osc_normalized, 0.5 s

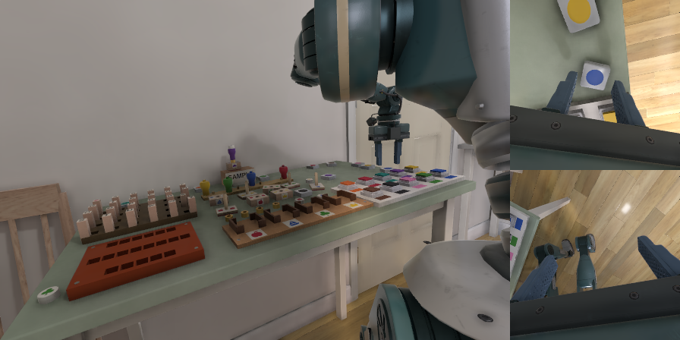R 384 -271 235, 0 0 -100, 0 -100 0, 110. L 533 92 37, 0 0 -100, 33 -94 0, 48. Base. Camera -361 210 211, 91 37 -20, 36 -93 -10

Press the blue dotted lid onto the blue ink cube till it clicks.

[0.000, 0.000, 0.000, 0.000, 0.000, 0.000, -1.00, -0.001, 0.001, -0.132, 0.000, 0.000, 0.000, 0.13, 0.000, 0.000, 0.000]
